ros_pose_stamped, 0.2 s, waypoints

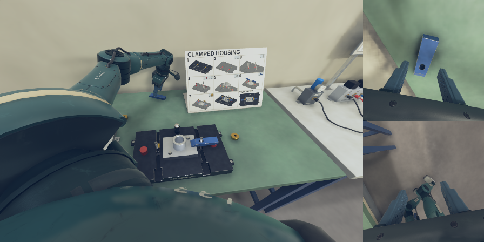R 322 -398 183, 0 1 -100, -63 -78 -1, 61. L 499 615 47, -13 29 -95, -92 -39 1, 54. Base. Head 42 46. Camera 89 54 494, 52 47 -72, 67 -74 0
right_pose: {position: {x: 0.3219, y: -0.3979, z: 0.1833}, orientation: {x: -0.942, y: 0.334, z: 0.001, w: 0.003}}
right_gripper: {position: 0.0612}
left_pose: {position: {x: 0.4995, y: 0.6146, z: 0.0466}, orientation: {x: -0.822, y: 0.546, z: 0.138, w: 0.085}}
left_gripper: {position: 0.0535}
base: {forward: 0.0000, left: 0.0000, turn_left: 0.000}
head: {pan: 0.736, tilt: 0.799}

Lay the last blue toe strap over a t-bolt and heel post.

right_pose: {position: {x: 0.3220, y: -0.3985, z: 0.1832}, orientation: {x: -0.942, y: 0.334, z: 0.001, w: 0.003}}
left_pose: {position: {x: 0.4991, y: 0.6135, z: 0.0435}, orientation: {x: -0.822, y: 0.546, z: 0.136, w: 0.087}}
head: {pan: 0.730, tilt: 0.799}
